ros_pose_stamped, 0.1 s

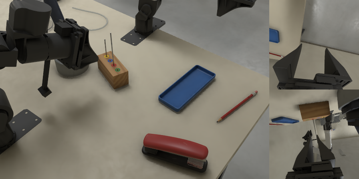R 132 -37 117, 16 92 -35, -98 18 1, 18. L 304 390 128, 1 3 -100, 0 100 3, 75. Camera 556 -427 555, -43 58 -70, 81 59 0
right_pose: {position: {x: 0.1322, y: -0.0370, z: 0.1171}, orientation: {x: -0.525, y: 0.633, z: 0.369, w: 0.433}}
right_gripper: {position: 0.0176}
left_pose: {position: {x: 0.3044, y: 0.3902, z: 0.1279}, orientation: {x: 0.002, y: 1.000, z: 0.015, w: 0.003}}
left_gripper: {position: 0.0750}

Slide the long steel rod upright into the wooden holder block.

right_pose: {position: {x: 0.1342, y: -0.0351, z: 0.1207}, orientation: {x: -0.521, y: 0.630, z: 0.369, w: 0.442}}
left_pose: {position: {x: 0.3044, y: 0.3901, z: 0.1279}, orientation: {x: 0.002, y: 1.000, z: 0.015, w: 0.003}}
